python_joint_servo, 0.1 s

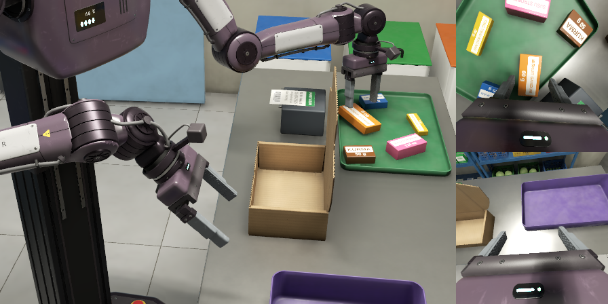R joints 26 49 -42 123 -47 -42 80, 491 -76 229, 59 39 -71, 55 -83 0, 110. L joints 19 19 68 69 -14 -98 -73, 337 645 78, 11 -12 -99, -32 -94 9, 71. Torso joints 890. Base. Camera 1061 -741 944, -54 63 -56, 76 65 0
right.servo_j([0.457, 0.856, -0.741, 2.151, -0.824, -0.741, 1.402])
right.gripper.move(0.110)
left.servo_j([0.325, 0.331, 1.186, 1.211, -0.244, -1.715, -1.269])
left.gripper.move(0.071)
torso.move(0.890)
base.move(0.000, 0.000, 0.000)

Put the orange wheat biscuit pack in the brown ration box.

right.servo_j([0.455, 0.858, -0.740, 2.153, -0.823, -0.740, 1.403])
left.servo_j([0.320, 0.365, 1.185, 1.091, -0.246, -1.637, -1.279])
